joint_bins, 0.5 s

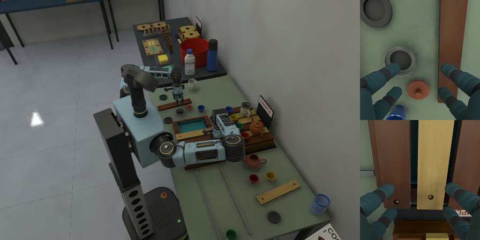R joints 102 37 -111 108 95 -74 -6, 436 -115 935, 0 0 -100, 26 97 0, 65, tips 19 -41 131, 19 40 131, -19 40 131, -19 -41 131. L joints 75 74 -81 108 -96 86 109, 439 346 933, 0 0 -100, 27 96 0, 52, tips 19 35 131, 19 -33 131, -19 -33 131, -19 33 131. Torso joints 712. Base. Camera -203 -870 2072, 34 63 -70, 86 -51 -4

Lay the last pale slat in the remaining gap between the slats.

132 178 119 112 127 124 54 147 128 128 128 128 128 128 128 128 128 128 128 128 116 137 124 102 126 110 103 147 128 128 128 128 128 128 128 128 128 128 128 128 129 128 128 128
